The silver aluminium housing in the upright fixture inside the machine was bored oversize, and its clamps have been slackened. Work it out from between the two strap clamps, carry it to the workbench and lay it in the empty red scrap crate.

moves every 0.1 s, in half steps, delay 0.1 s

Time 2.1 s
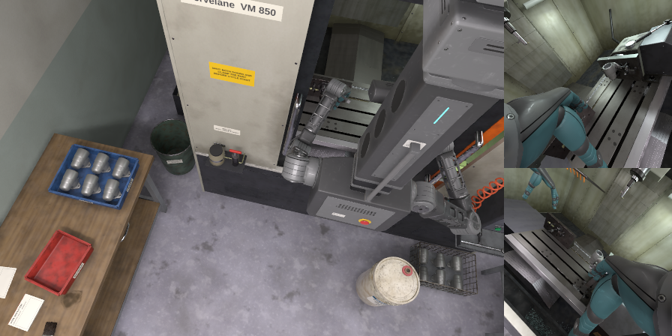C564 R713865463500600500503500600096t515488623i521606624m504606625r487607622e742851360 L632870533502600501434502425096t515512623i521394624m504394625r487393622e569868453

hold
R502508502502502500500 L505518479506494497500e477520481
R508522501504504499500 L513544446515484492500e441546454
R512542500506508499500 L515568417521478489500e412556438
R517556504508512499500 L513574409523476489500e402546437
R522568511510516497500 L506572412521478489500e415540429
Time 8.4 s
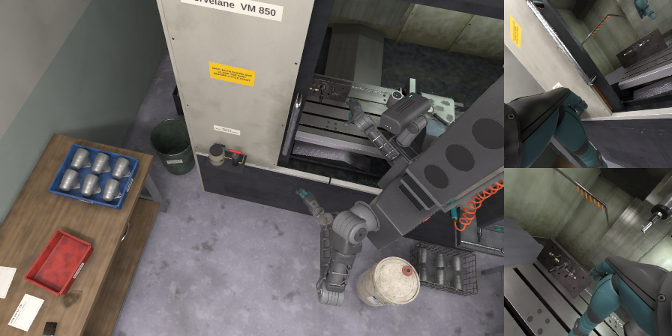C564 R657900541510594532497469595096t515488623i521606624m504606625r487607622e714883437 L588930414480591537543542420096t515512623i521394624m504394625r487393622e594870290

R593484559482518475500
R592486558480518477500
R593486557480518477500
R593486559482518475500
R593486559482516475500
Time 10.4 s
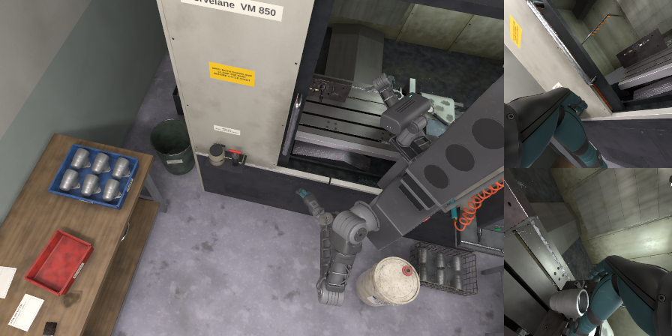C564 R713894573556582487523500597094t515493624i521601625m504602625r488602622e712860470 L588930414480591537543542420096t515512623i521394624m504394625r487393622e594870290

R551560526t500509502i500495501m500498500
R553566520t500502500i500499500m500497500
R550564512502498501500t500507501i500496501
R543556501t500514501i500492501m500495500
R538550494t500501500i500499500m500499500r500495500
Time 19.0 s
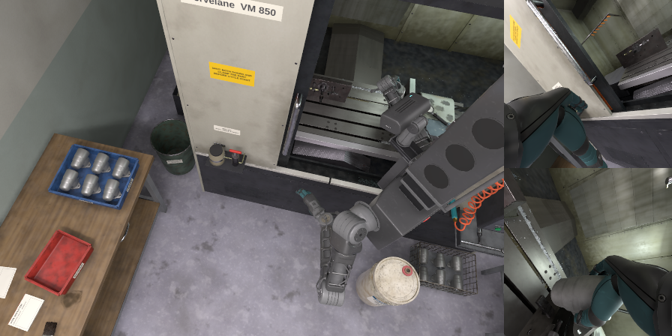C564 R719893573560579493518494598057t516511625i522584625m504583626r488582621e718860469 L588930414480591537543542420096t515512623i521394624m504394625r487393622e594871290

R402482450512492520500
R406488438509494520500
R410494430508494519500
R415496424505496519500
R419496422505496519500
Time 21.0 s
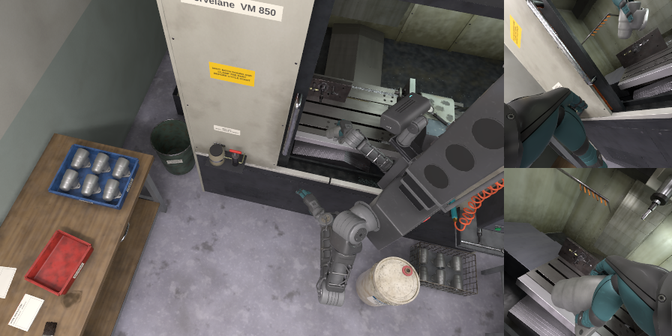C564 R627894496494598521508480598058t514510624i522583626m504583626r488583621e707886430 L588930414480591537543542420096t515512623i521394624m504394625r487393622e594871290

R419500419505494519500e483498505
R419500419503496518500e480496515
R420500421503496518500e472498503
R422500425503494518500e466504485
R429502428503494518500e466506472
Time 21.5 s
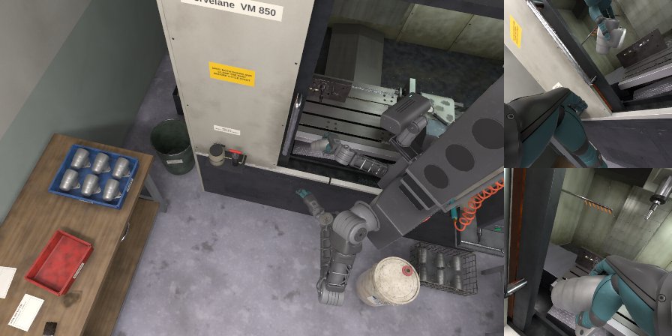C564 R608895477479595524508477597058t513510624i522583626m504583626r488583621e703885431 L588930414480591537543542420096t515512623i521394624m504394625r487393622e594870290

R438500437503496515500t503538491i498480497r501495500
R448498450503498512500
R458498459502496510500
R476496476502498507500
hold
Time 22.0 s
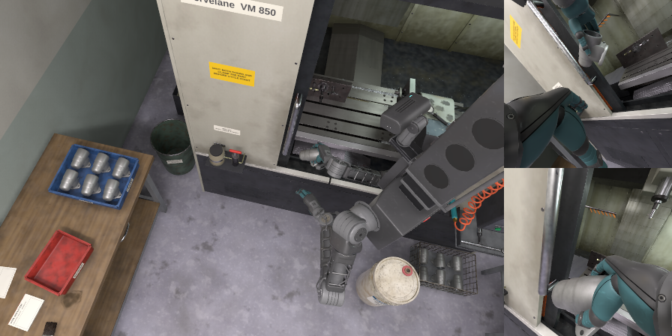C564 R594896463467591525507475597058t513510624i520583625m503582626r488583621e695886425 L588930414480591537543542420096t515512623i521394624m504394625r487393622e594870290

hold
hold
hold
B500500501
B501501509
B503502525
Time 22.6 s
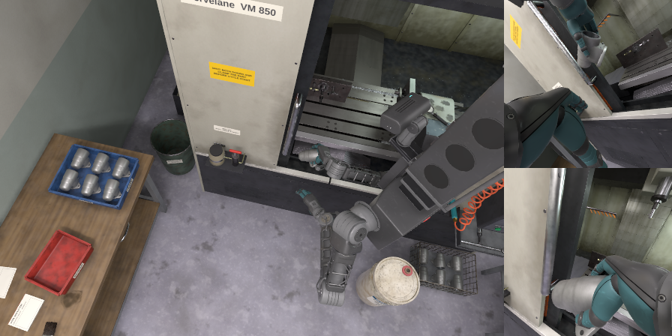C564 R593896463467591526507475597058t513510624i520583625m503582626r488583621e695886424 L588930414480591537543542420096t515512623i521394624m504394625r487393622e594870290

Rt504538491r500495500 B505504543
B506506557
B507506566
B508506570
B508505568
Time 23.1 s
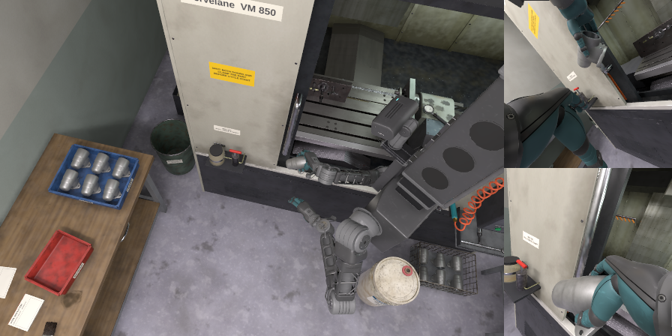C564 R571896449462591518487475596058t514510624i520583625m503582626r488582622e678886431 L576930400473591532558542430096t515512623i521394624m504394625r487393622e607870279

B507505559
B505503546
B503502529
B502501512
B502501504
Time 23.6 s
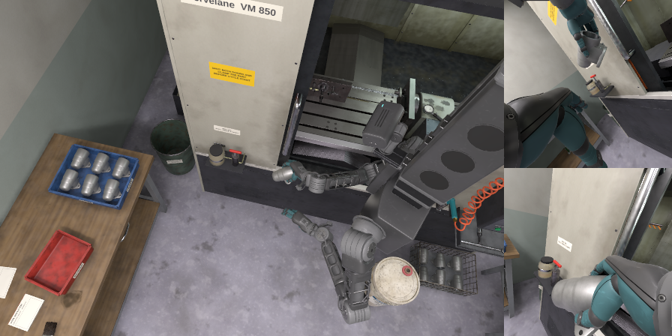C564 R557896436460591513474475593058t515510624i520583625m503582626r488582622e666886434 L569930388469591528567542439096t515512623i521394624m504394625r487393622e617870274

B504501505
B507503511
B510505516
B513506520
B517506525
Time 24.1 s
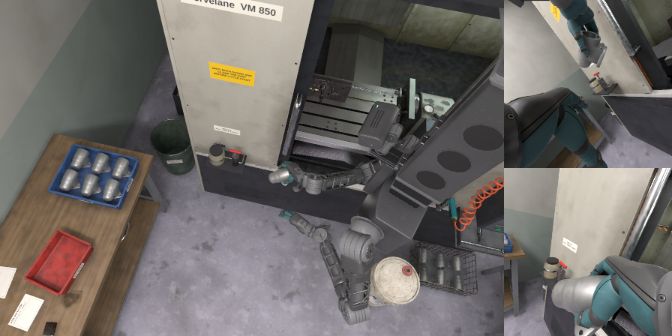C564 R550896433459591511470475592058t515510624i520583625m503582626r488582622e659886436 L564930386467591527570542442096t515512623i521394624m504394625r487393622e617870273

B520507529
B523509533
B527510537
B531510541
B535510545
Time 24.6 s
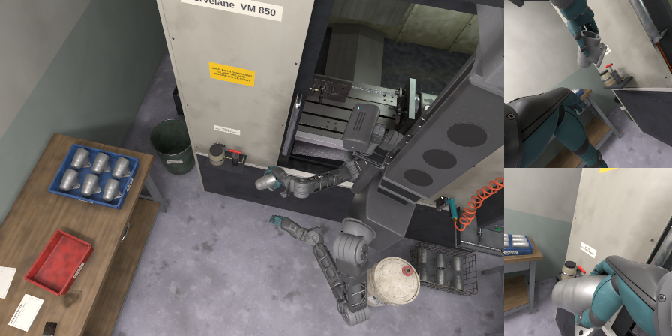C564 R533896425459591507460475588058t515510624i520583625m503582626r488582622e643886439 L552930379465591523576542450096t515512623i521394624m504394625r487393622e616870273

B539510549
B543510552
B547509555
B552507558
B556506560
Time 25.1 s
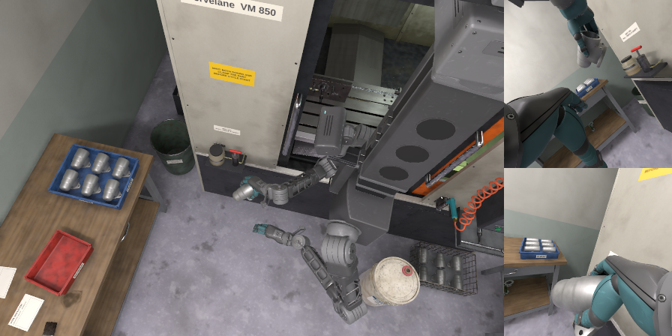C564 R500896409458591498443475579058t515510624i520583625m503582626r488582622e602886444 L527930367461591516584542466096t515512623i521394624m504394625r487393622e612870277

B560504563
B564501565
B567498568
B570496569
B572492571
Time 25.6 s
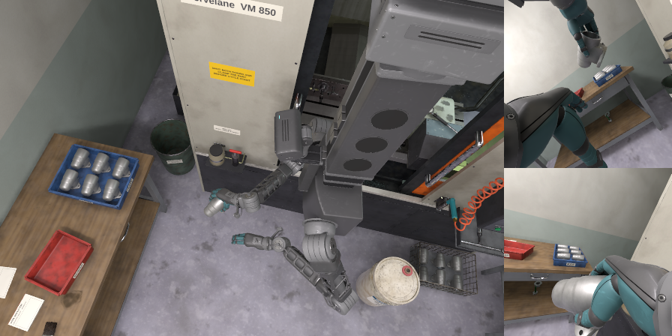C564 R467896391459591490428475565058t515510624i520583625m503582626r488582622e565886447 L502930357458591507589542485096t515512623i521394624m504394625r487393622e605870284

B574487572
B575482574
B576479574
B576475575
B575470575
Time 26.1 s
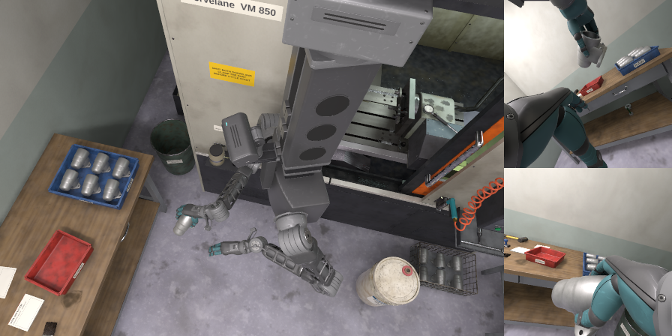C564 R430896369463591480414475544058t515510624i520583625m503582626r488582622e511886447 L474930345458591496590542508096t515512623i521394624m504394625r487393622e592870301

R499496502 B572466575
B570463574
B567460574
B564457573
B560455572
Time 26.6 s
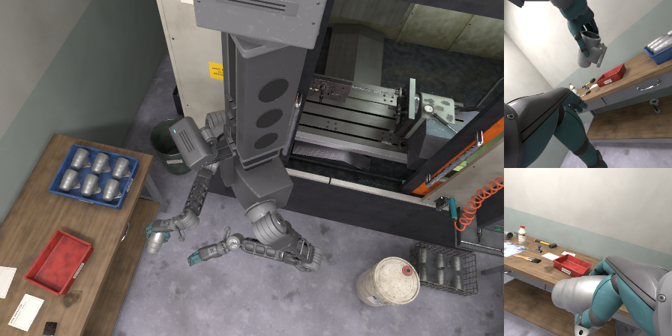C564 R401896348470591471405475520058t515510624i520583625m503582626r488582622e458886444 L449930337460591485585542532096t515512623i521394624m504394625r487393622e575870324

Rt502538491i501479497r499496500 B555453570
B551453569
B546453567
B541453565
B537454562
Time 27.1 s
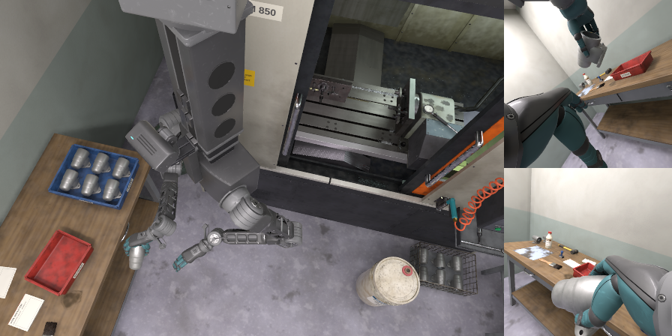C564 R381896332478591464403475496058t514510624i521583625m503582626r487582622e413886438 L431930332465591476575542551096t515512623i521394624m504394625r487393622e556870351

B533455560
B528457557
B524459554
B521462550
B518465547
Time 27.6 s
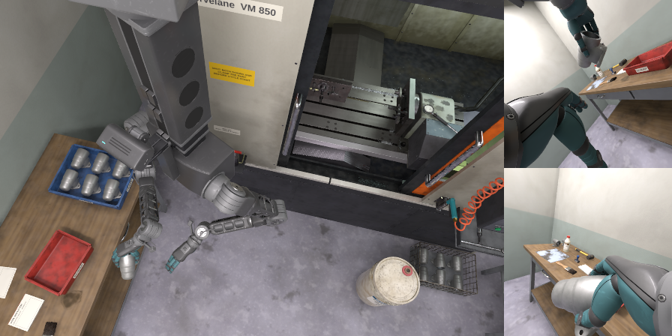C564 R372896321487591460406475475058t514510624i521583625m503582626r487582622e376886430 L421930332472591469561542567096t515512623i521394624m504394625r487393622e536870379

B515468543
B512471540
B509475536
B507478532
B506481527
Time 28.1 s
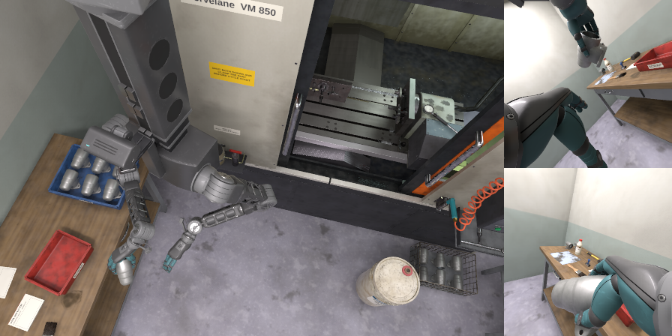C564 R371896316492591459411475462058t514510624i521583625m503582626r487582622e359886424 L417930334476591465552542575096t515512623i521394624m504394625r487393622e525870396

B505484523
B504487519
B503490514
B502493510
hold
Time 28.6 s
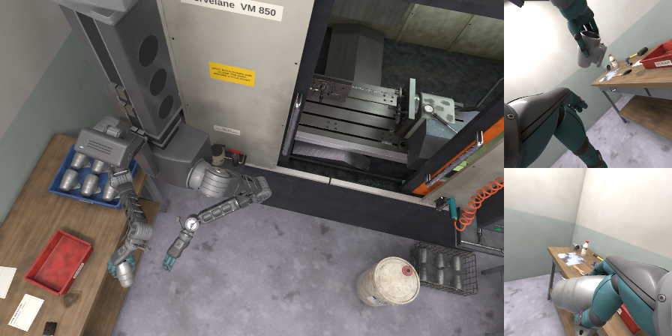C564 R371896314495591458413475457058t514510624i521583625m503582626r487582622e353886421 L416930334478591464547542578096t515512623i521394624m504394625r487393622e519870404

hold
hold
hold
hold
R478502504497504499500
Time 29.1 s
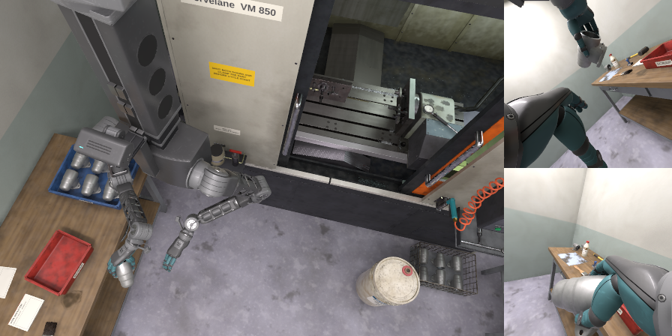C564 R371896314495591458413475456058t514510624i521583625m503582626r487582622e353886421 L416930334478591464547542578096t515512623i521394624m504394625r487393622e519870404

R456510508494508496500
R432518512490512495500e451498529
R419522513487514494500e437494532
R405524514486516492500e448496545
R397528517486518490500t504538491r501495500e464498554
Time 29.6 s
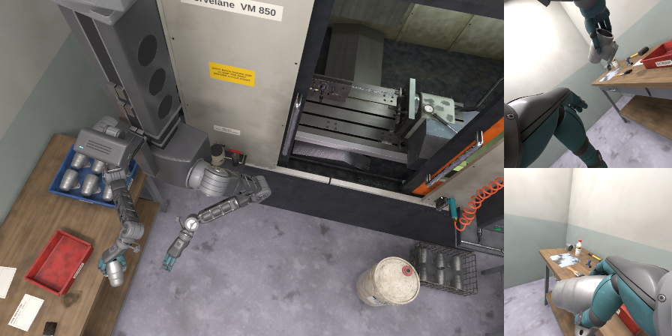C564 R354901316495587451408476468058t514510624i521583625m503582626r487582622e342886428 L416930334478591464547542578096t515512623i521394624m504394625r487393622e519870404

R396530519486518490500e466496553
R396530517484518491500e464492547
R396530517484518491500e467490544
R396530517484518491500e470490539
R396530517485518493500e472488534
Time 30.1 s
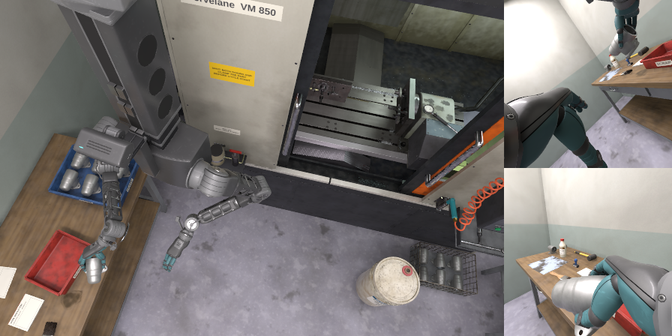C564 R330909320494581442403481484058t515510624i521583625m503582626r488582622e335884439 L416930334478591464547542578096t515512623i521394624m504394625r487393622e519870404

R396530517484518491500e474488529
R396530517486518490500e479490525
R396530517486520490500e482492520
R396530517485520493500e484492514
R396530517485518493500e484492510
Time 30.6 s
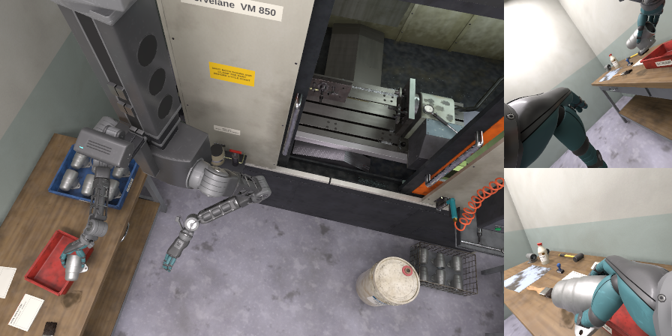C564 R303917324490573433401488502058t515510624i521583625m503582626r488582622e329882446 L416930334478591464547542578096t515512623i521394624m504394625r487393622e519870404

R396528517484518491500e487492505
R397528515486518490500e487494499
R407526513486516492500e489496493
R419522513487514494500e491496493
R436516511490512495500e493498492
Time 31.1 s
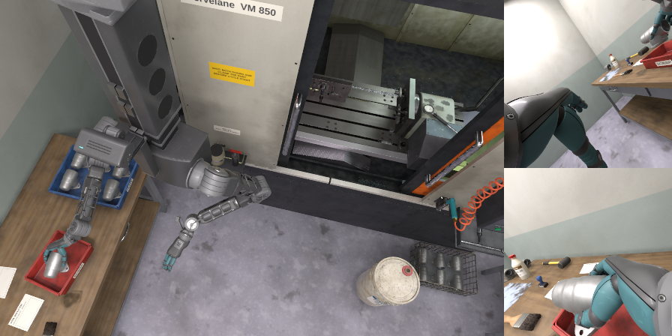C564 R278925327485565426402497517058t515510624i521583625m503582626r488582622e326880446 L416930334478591464547542578096t515512623i521394624m504394625r487393622e519870404

R450512510492510496500e495498491
R472506504
hold
hold
hold
hold
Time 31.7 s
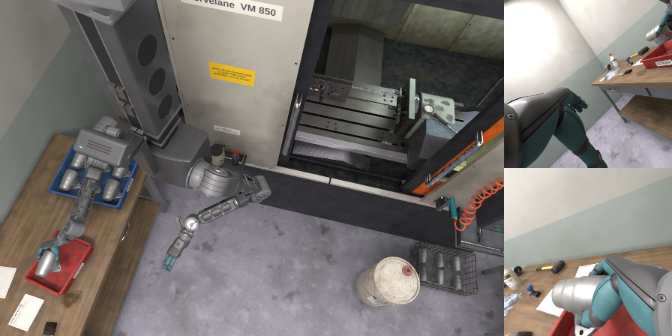C564 R269928329482562424403500523058t514510624i521583625m503582626r488582622e324880445 L416930334479591464547542578096t515512623i521394624m504394625r487393622e519870404

R498496501
R497494499
hold
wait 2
R499512503
R499530503
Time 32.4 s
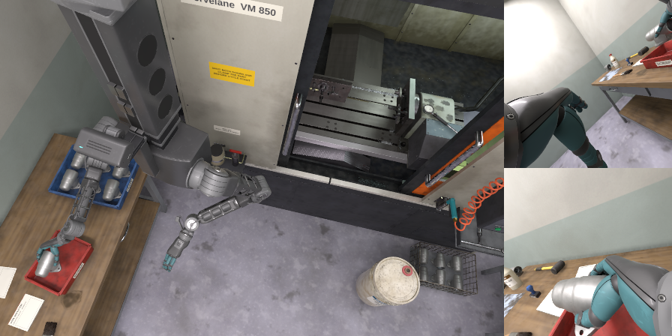C564 R269927329482562424403500523058t514510624i521583625m503582626r488582622e324879445 L416930334479591464547542578096t515512623i521394624m504394625r487393622e519870404

R501552504499500498500
R501562504
R500566504e516508479
R500562504e513508476
R500550504e509506479
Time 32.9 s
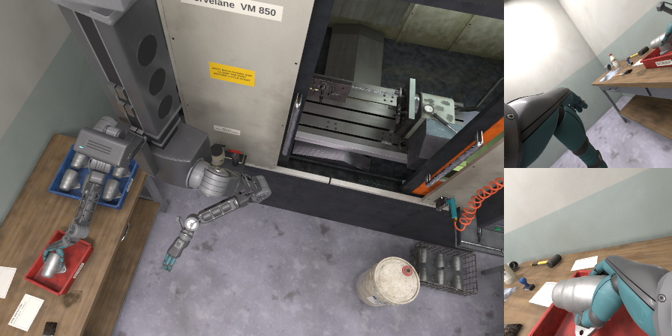C564 R269942330482562424403501523058t514510624i521583625m503582626r488582622e328882441 L416930334479591464547542578096t515512623i521394624m504394625r487393622e519870404

R500536504e507504485
R499516503e504502492
Re501502497
hold
hold
R498498501
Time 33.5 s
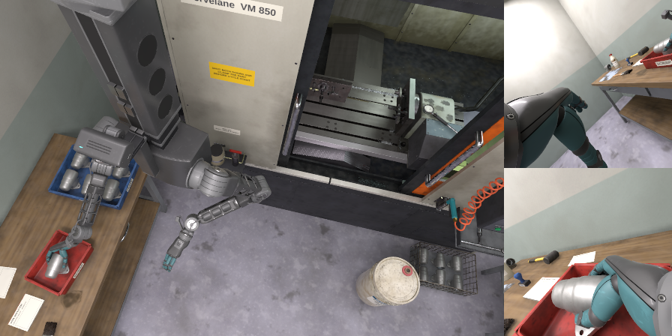C564 R269949330482562424403500523058t514510624i521583625m503582626r488582622e330882438 L416930334479591464547542578096t515512623i521394624m504394625r487393622e519870404

R498502501
R500506500
R500508500
R499508498
R497508499
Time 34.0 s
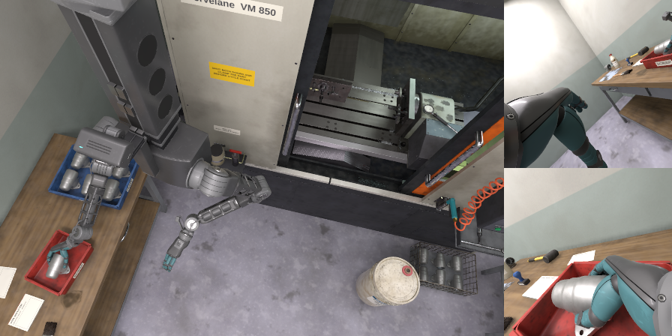C564 R269951330482562424403501523058t514510624i521583625m503582626r488582622e330883437 L416930334479591464547542578096t515512623i521394624m504394625r487393622e519870404

R498508501t505538491i499479497m501488498r500495499
R498508501
R500510500
R500510500
R501496502
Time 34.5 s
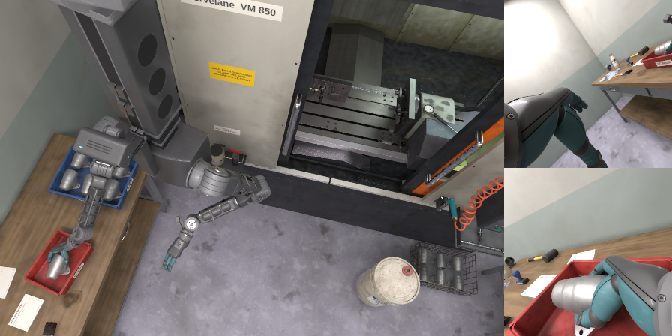C564 R269953330482562424403500523058t515510624i521583625m504582626r488582622e331883435 L416930334479591464547542578096t515512623i521394624m504394625r487393622e519870404

hold
hold
hold
hold
hold
R497500499t503527495i500485498m501492498r500497500
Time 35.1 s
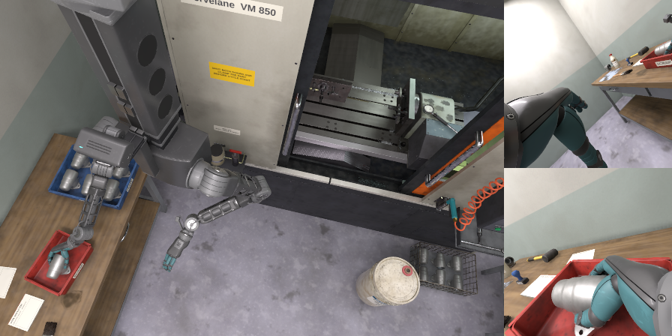C564 R269953330482562424403500523058t515510624i520583625m504582626r487582622e331883435 L416930334479591464547542578096t515512623i521394624m504394625r487393622e519870404

Rt501508500i500496500m500498500r500499500
Rt500499500i500501500m500501500r500501500
R500498500t500497500i500504500m500504500r500504500
Rt501495500i500506500m500506500r500506500
Rt501488499i500513500m500512500r500511500
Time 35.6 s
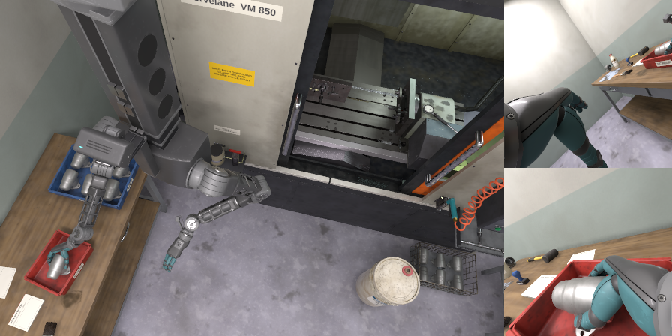C564 R269953330482562423403500523064t514507624i521586625m504585626r487585622e331883435 L416930334478591464547542578096t515512623i521394624m504394625r487393622e519870404

Rt501491500i500507500m500508500r500508500
Rt500496500
R501498502t500497500i500503499m500504499r500505500
R503484508t500498500i500504500
R503466514m500503500
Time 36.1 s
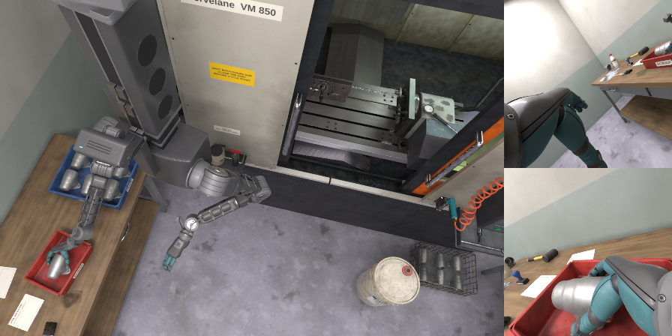C564 R269952330482562424403500523087t515495624i521597625m504597625r487597622e331883437 L416930334478591464547542578096t515512623i521394624m504394625r487393622e519870404

R504448522504502499500
R504436528506502500500
R505428532512500498500e471482560
R507426536518500496500t500494499i500506499m500507500r500508500e461474557
R506422538525500493500t500493499m500508500r500509500
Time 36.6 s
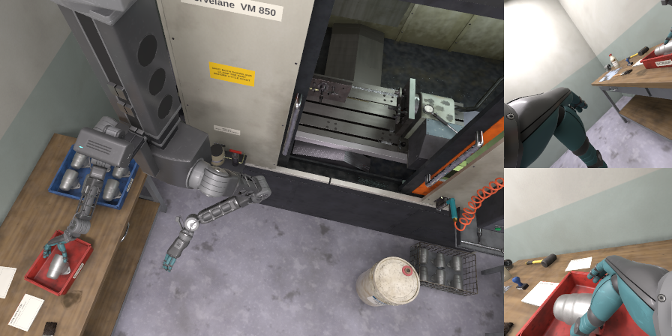C564 R271936338483568429403500524092t515493624i521600625m504600626r487600622e326879450 L416930334478591464547542578096t515512623i521394624m504394625r487393622e519870404

R510422539530498493500i500505499
R509430537530498493500
R507440531525500493500i500501500
R505456524519500495500e471480508
R504468516514500497500
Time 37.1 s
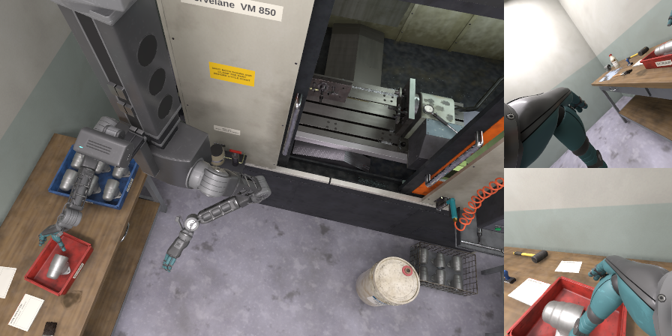C564 R273921347487583445403501524096t515488623i521605624m504606625r487607622e319874456 L416930334478591464547542578096t515512623i521394624m504394625r487393622e519870404

R501482508508500499500
R501494502
hold
hold
hold
hold
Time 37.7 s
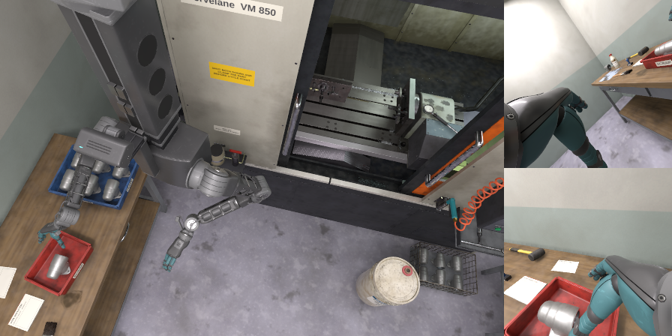C564 R273918348488585449403500524096t515488623i521605625m504606625r487607622e316872457 L416930334478591464547542578096t515512623i521394624m504394625r487393622e519870404

hold
R500502500
hold
hold
hold
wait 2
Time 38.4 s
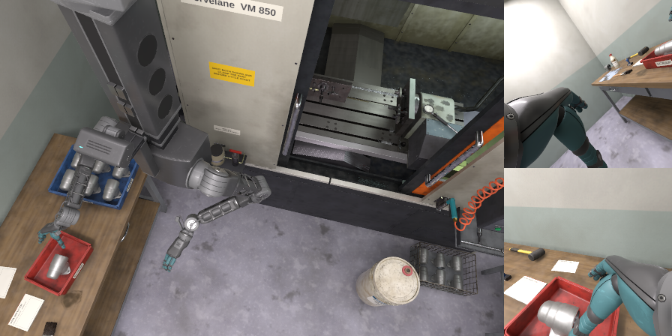C564 R273918348488585449403500524096t515488623i521605625m504606625r487607622e316872457 L416930334478591464547542578096t515512623i521394624m504394625r487393622e519870404

hold
hold
hold
hold
hold
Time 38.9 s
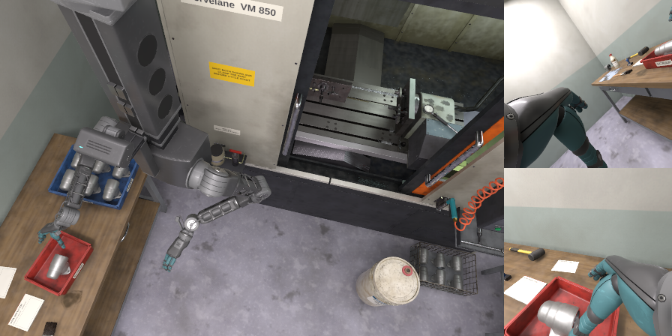C564 R273918348488585449403500524096t515488623i521605625m504606625r487607622e316872457 L416930334478591464547542578096t515512623i521394624m504394625r487393622e519870404

done
